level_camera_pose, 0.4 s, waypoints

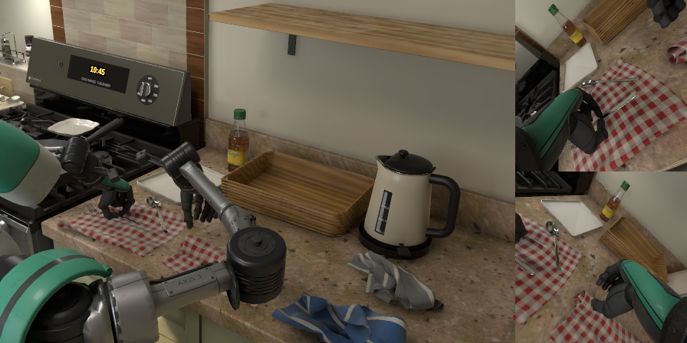R -120 644 1119, -5 100 1, 39 1 92, 26, tips 15 26 125, 21 67 125, 4 67 125, -13 68 122, -28 70 109. L -320 694 1195, -2 100 -4, -56 -4 -83, 0, tips 17 -39 105, 19 -57 108, 6 -45 65, -10 -42 58, -22 -41 53. Base. Camera 1638, 2 42 91, 100 -4 0
R470661530495600501539501592026t500500500i500500500m500500500r500500500l500500500 L420674549498600496444496417000t500500500i500500500m500500500r500500500l500500500 B500500500

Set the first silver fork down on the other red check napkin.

R470661530494600501540501592026t500501500r500501500 L420678549498600496444496417000t500498499i500503498
